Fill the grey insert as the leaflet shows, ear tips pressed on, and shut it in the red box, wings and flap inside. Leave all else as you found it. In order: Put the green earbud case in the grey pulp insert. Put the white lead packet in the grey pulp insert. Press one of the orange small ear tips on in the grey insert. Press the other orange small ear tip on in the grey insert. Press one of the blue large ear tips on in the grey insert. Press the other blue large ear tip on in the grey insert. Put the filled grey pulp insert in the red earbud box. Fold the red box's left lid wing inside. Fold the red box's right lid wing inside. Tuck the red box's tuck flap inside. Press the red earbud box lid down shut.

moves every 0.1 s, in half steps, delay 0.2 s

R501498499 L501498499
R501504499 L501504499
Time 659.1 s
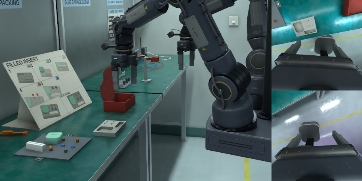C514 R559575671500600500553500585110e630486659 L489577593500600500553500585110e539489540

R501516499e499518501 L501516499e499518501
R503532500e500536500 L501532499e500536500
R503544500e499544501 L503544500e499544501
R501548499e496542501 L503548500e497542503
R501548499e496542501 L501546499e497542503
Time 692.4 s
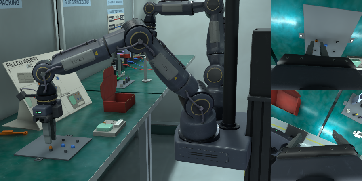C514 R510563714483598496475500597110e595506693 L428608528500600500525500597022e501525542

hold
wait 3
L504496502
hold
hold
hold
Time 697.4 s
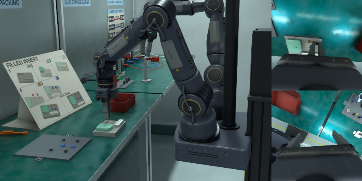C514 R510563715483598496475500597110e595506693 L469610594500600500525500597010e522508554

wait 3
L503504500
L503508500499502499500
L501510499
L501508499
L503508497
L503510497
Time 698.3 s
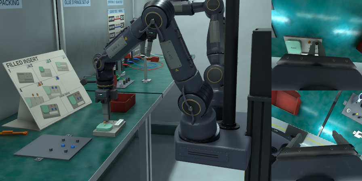C514 R510563715483598496475500597110e595506693 L469611594500600500526500597010e520509554

L503512497e492506497
L501512499e492506497
Le493502501
hold
L501500499
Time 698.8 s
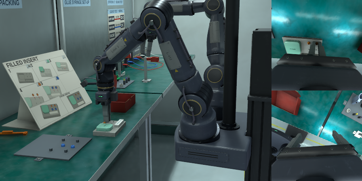C514 R510563715483598496475500597110e595506693 L469613594500600500526500597010e519509554

L501498499
hold
L501498499
hold
hold
L501498499500500500506
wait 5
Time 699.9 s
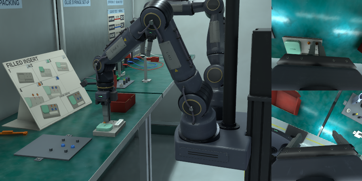C514 R510563715483598496475500597110e595506693 L469613594500600500526500597016e519509554

L501486499
L501466499
L498456489
L490462471
L478474444500500500509
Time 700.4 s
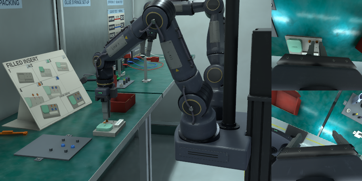C514 R510563715483598496475500597110e595506693 L469607593500600500526500597016e523508552

L467488416
L459498396
L457500390
L456498389
L457498390
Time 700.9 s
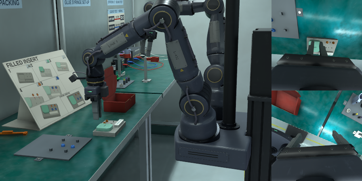C514 R510563715483598496475500597110e595506693 L460604570501600500526500597025e525508547

L458500392
L458500395
L463504409
L473516432
L482524457
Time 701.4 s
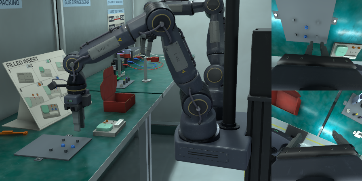C514 R510563715483598496475500597110e595506693 L447605539501600500526499597025e519512544

L491530476
L496526487
L500512494
hold
hold
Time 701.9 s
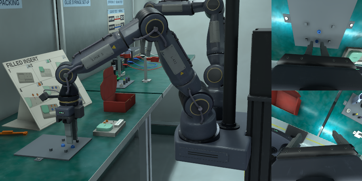C514 R510563714483598496475500597110e595506693 L445611534501600500526500597025e514515543

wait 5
L503498500
hold
L501498501
L501498501
hold
hold
L503508500
L501518501
